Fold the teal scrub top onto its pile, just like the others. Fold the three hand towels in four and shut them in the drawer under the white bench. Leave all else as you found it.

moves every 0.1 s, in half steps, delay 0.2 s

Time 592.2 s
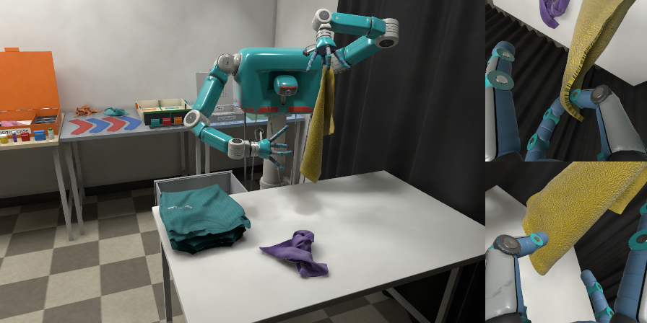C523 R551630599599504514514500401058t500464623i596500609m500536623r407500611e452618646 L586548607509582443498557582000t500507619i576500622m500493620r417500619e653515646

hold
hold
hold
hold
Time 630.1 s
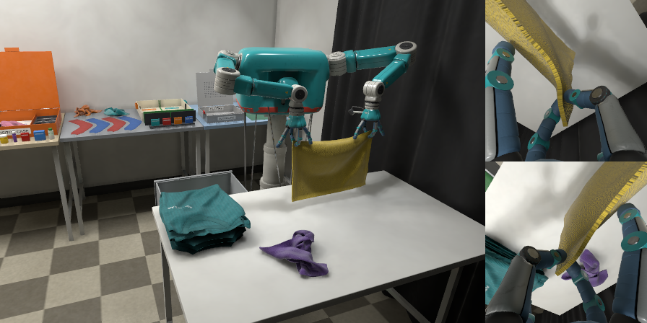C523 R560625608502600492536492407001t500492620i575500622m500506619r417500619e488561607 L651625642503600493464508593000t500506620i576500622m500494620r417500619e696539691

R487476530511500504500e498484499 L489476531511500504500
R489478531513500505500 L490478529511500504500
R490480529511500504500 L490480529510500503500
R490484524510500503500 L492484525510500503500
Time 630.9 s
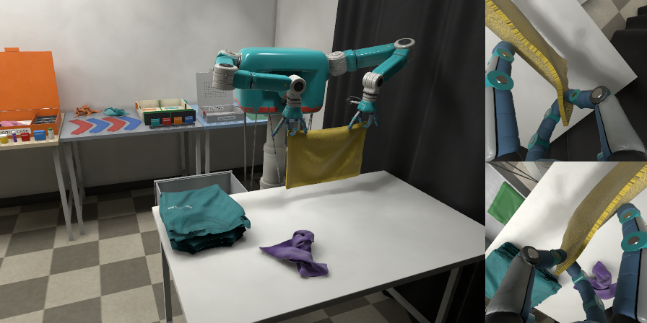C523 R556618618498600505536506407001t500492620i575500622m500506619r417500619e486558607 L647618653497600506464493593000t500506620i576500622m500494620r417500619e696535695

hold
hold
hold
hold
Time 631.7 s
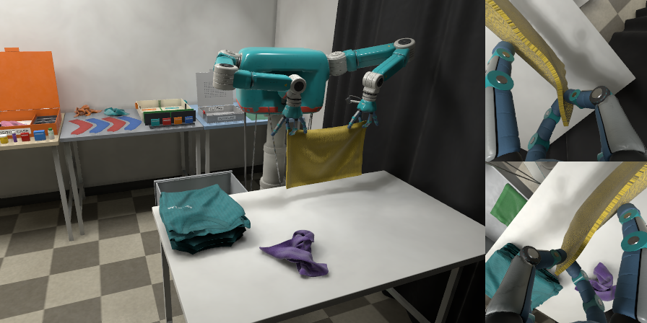C523 R556618618498600506536507407001t500492620i575500622m500506619r417500619e486558607 L647618653497600507464493593000t500506620i576500622m500494620r417500619e696535696

hold
hold
hold
hold
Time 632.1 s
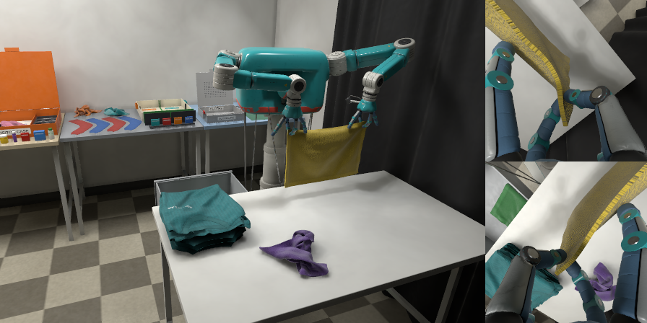C523 R556618618498600506536507407001t500492620i575500622m500506619r417500619e486558607 L647618653497600507464493593000t500506620i576500622m500494620r417500619e696535696

hold
hold
hold
hold
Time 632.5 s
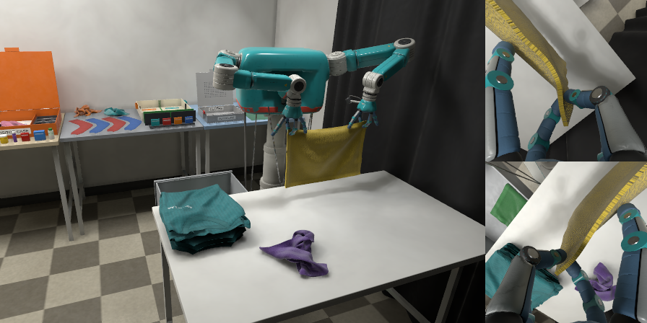C523 R556618618498600506536507407001t500492620i575500622m500506619r417500619e486558607 L647618653497600507464493593000t500506620i576500622m500494620r417500619e696535696

hold
hold
hold
hold
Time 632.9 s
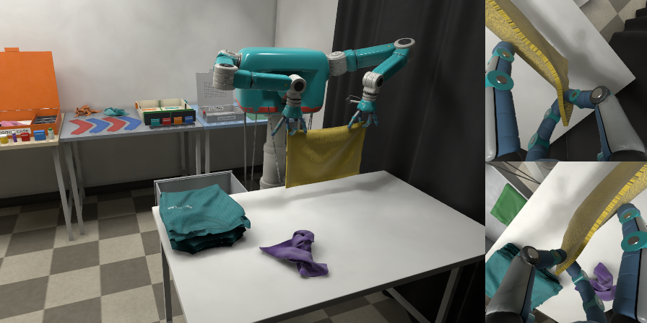C523 R556618618498600506536507407001t500492620i575500622m500506619r417500619e486558607 L647618653497600507464493593000t500506620i576500622m500494620r417500619e696535696

hold
hold
hold
hold
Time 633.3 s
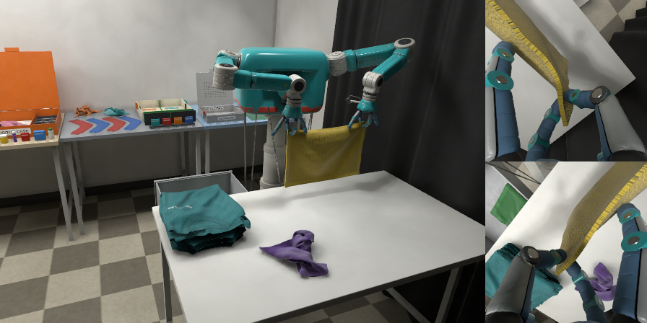C523 R556618618498600506536507407001t500492620i575500622m500506619r417500619e486558607 L647618653497600507464493593000t500506620i576500622m500494620r417500619e696535696

hold
hold
hold
hold
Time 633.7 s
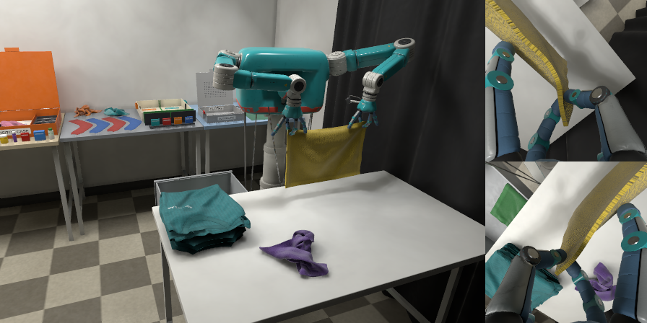C523 R556618618498600506536507407001t500492620i575500622m500506619r417500619e486558607 L647618653497600507464493593000t500506620i576500622m500494620r417500619e696535696

hold
hold
R499502502 L499502502
R499508502 L499508502
R501516503 L499516502
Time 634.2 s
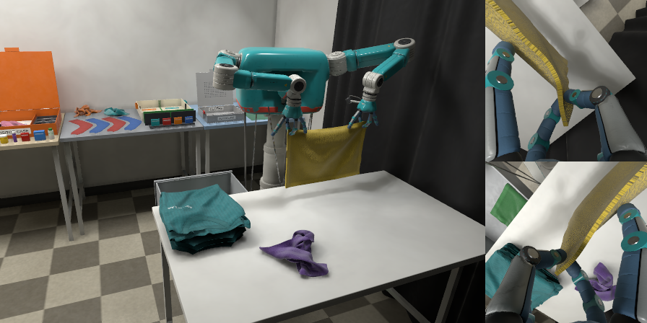C523 R556619618497600506536507407001t500492620i575500622m500506619r417500619e486558607 L647618653497600506464493593000t500506620i576500622m500494620r417500619e696535695

R501520503498500499500 L499522502498500499500
R502526501 L499526502
R501530503 L499528502e497508482
R499532502498500499500 L499532502498500499500
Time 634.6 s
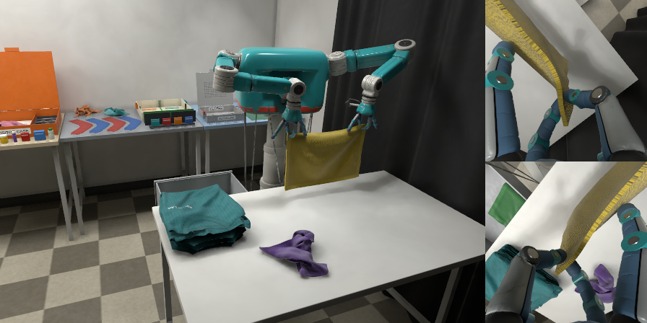C523 R556623618498600506536506407001t500492620i575500622m500506619r417500619e486561607 L647623653498600506464494593000t500506620i576500622m500494620r417500619e696538693

R500530500 L498532499
R501530498497500498500 L499530497496500500500
R503530495494498499500 L503528495494500499500
R504526489490498497500 L506526490492500498500
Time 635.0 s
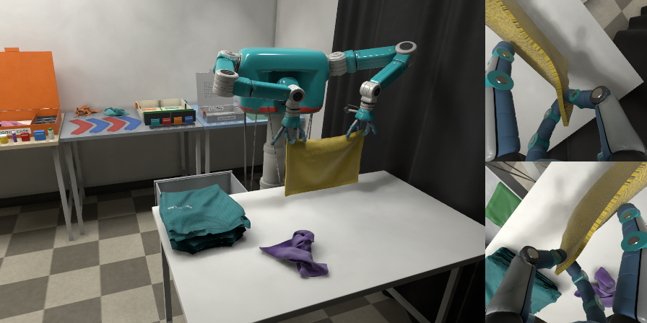C523 R556630618499600504535504407001t500492620i575500622m500506619r417500619e487565608 L647630652498600504464495593000t500506620i576500622m500494620r417500619e696540690

R508522482490500497500 L507522483490500497500
R509518477490500497500 L508518479490500497500
R510514476490500497500 L510514476489500496500
R511512474489500496500 L511512474489500496500
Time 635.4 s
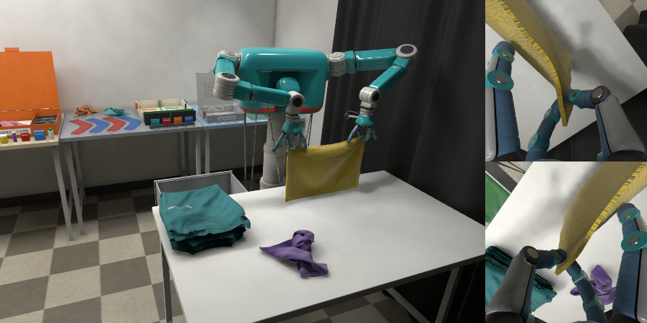C523 R558636614501600498536498407001t500492620i575500622m500506619r417500619e488568608 L648636648500600498464502593000t500506620i576500622m500494620r417500619e696543687

R511512474489500496500 L509512473490500497500
R510512476489500496500 L509514473490500497500
R510514476491500495500 L510514476490500497500
R509516477493500496500 L510516478490500497500
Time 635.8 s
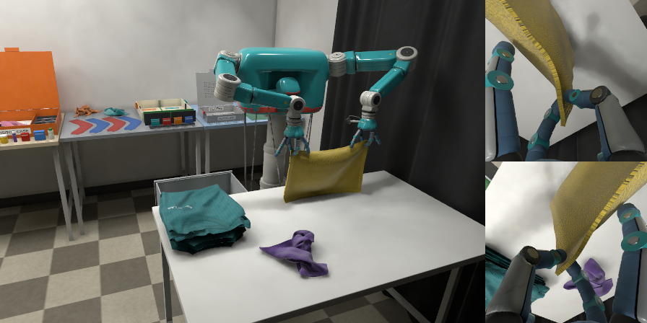C523 R560639608504599490536489407001t500492620i575500622m500506619r417500619e489569609 L650639642503599490464510593000t500506620i576500622m500494620r417500619e696545685

R509518477492500498500 L508518479490500497500
R508522479490500497500 L508522479491500495500
R507522481490500497500 L508522479493500496500
R507522481492500498500e508508502 L507522481492500498500e496512484
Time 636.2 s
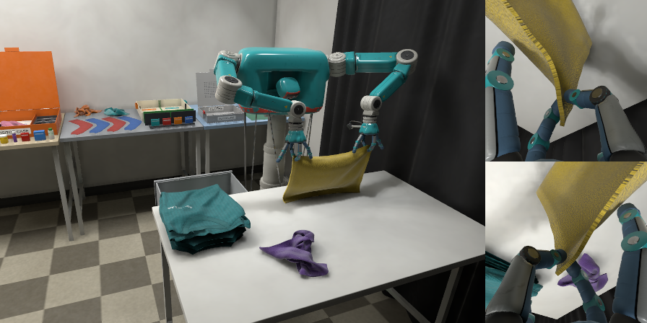C523 R562644602506599484535483408001t500492620i575500622m500506620r417500619e490572609 L653644637506599484465517592000t500506620i576500622m500494620r417500619e695549682

R508522482492500498500e510508503 L507524483492500498500
R508522482493500496500e507512504 L508524482492500498500
R508524482493500496500 L508524482494500499500
R507524481 L507522481494500499500
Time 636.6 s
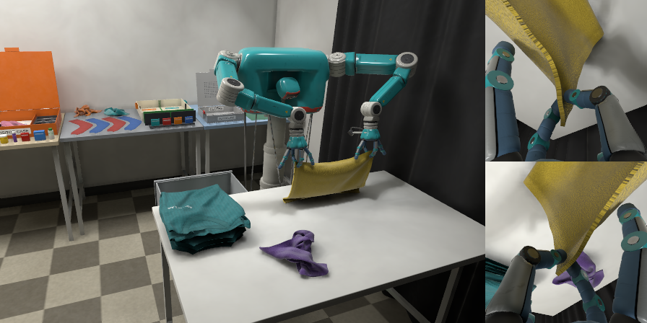C523 R564650597508597478535476409001t500492620i575500622m500506620r417500619e492574610 L655650632508597478465523591000t500506620i576500622m500494620r417500619e694552679

R507522481496500500500 L507522481495500497500
R508522482494500499500 L507522481495500497500
R508522482 L507522481
R506524482497500498500 L507524483496500500500
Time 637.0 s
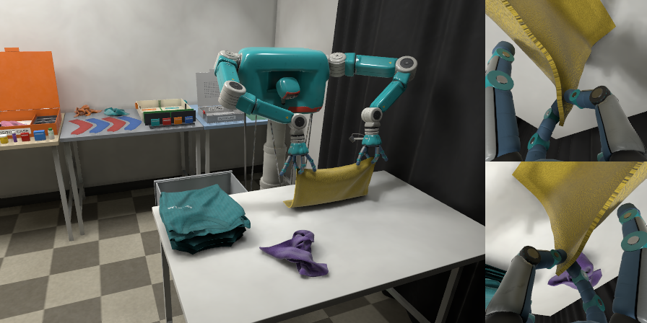C523 R566656593509596474535473410001t500492620i575500622m500506620r417500619e494578611 L656655627510596475465527590000t500506620i576500622m500494620r417500619e693556676

R506522482495500497500 L507522483494500499500
R507520483 L507520483
R505516487497500498500 L505518487497500498500
R505512491 L503514490
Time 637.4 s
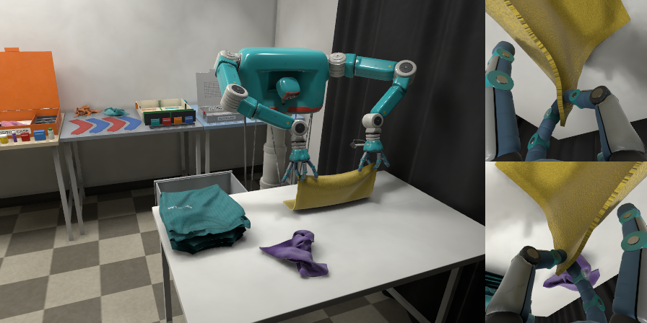C523 R567660589510596472534470411001t500492620i575500622m500506620r417500619e496581613 L658660624510596472465529589000t500506620i576500622m500494620r417500619e692560674

R501508494497500501500 L503508495498500499500
R501502498 L501502498
hold
hold
